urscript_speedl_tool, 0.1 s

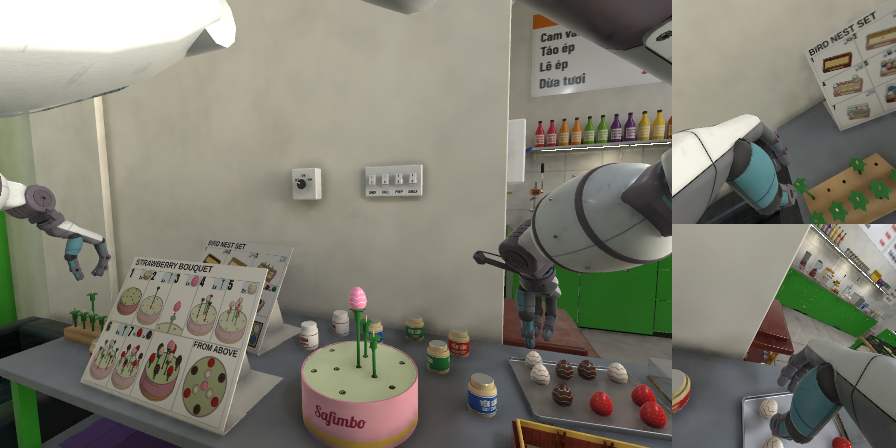R 448 331 715, 0 100 1, 77 0 63, 45, tips 21 25 153, 34 90 155, 9 91 155. L -772 224 990, 1 100 0, -37 0 -93, 31, tips 22 -33 154, 33 -84 154, 9 -84 154. Base. Camera 417, 0 9 100, 100 2 0

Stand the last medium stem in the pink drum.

speedl(in_tool([0.000, 0.000, 0.000, 0.00, 0.00, 0.00]), a=5) # right
rq_move(159) # right
set_thumb([0.000, 0.000, 0.000]) # right
set_index([0.000, 0.000, 0.000]) # right
set_middle([0.000, 0.000, 0.000]) # right
speedl(in_tool([-0.003, -0.004, 0.029, 0.00, 0.00, 0.00]), a=5) # left
rq_move(189) # left
set_thumb([0.000, 0.000, 0.000]) # left
set_index([0.000, 0.000, 0.000]) # left
set_middle([0.000, 0.000, 0.000]) # left
set_base([0.000, 0.000, 0.00])
